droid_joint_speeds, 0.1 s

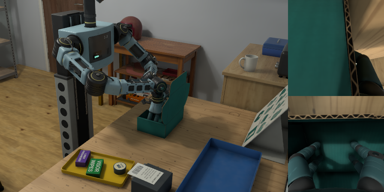R joints 67 18 -81 73 69 -84 -38, 516 -69 17, 0 0 -100, -3 100 0, 67, tips 19 -43 131, 19 41 131, -19 40 131, -19 -41 131. L joints 37 28 -66 105 3 -78 -21, 537 84 38, 71 3 -70, -4 100 1, 8, tips 18 14 131, 19 -11 133, -19 -9 129, -19 13 132. Torso joints 639. Base. Camera 1129 -1274 798, -45 79 -42, 86 51 3

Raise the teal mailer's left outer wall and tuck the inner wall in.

[0.00, 0.00, 0.00, 0.00, 0.00, 0.00, 0.00, 0.60, 0.000, -0.014, -0.002, 0.000, 0.043, 0.009, 0.000, 0.039, 0.009, 0.000, -0.029, 0.009, -0.01, -0.01, -0.01, 0.01, -0.02, -0.02, 0.01, 0.90, -0.001, 0.031, 0.001, 0.000, -0.035, -0.007, 0.000, -0.039, 0.000, 0.000, 0.031, -0.009, 0.000, 0.000, 0.000, 0.00]
